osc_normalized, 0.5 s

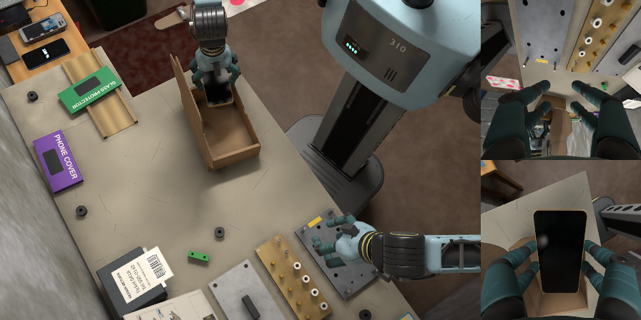R 304 -291 101, -6 2 -100, -84 55 6, 62, tips 18 -40 131, 19 39 131, -19 38 131, -19 -41 131. L 441 189 172, 0 -47 -88, 100 0 0, 30, tips 19 23 131, 19 -23 131, -19 -23 131, -19 23 131. Base. Camera 767 175 1114, -31 -24 -92, -70 71 5

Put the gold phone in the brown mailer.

[0.240, 0.350, -0.057, -0.012, -0.056, 0.118, 0.15, 0.000, 0.000, 0.000, 0.000, 0.000, 0.000, 0.000, 0.000, 0.000, 0.000, 0.000, 0.000, 0.002, 0.005, -0.002, 0.000, 0.000, 0.000, 0.46, 0.000, 0.000, 0.000, 0.000, 0.000, 0.000, 0.000, 0.000, 0.000, 0.000, 0.000, 0.000, 0.000, 0.000, 0.000]
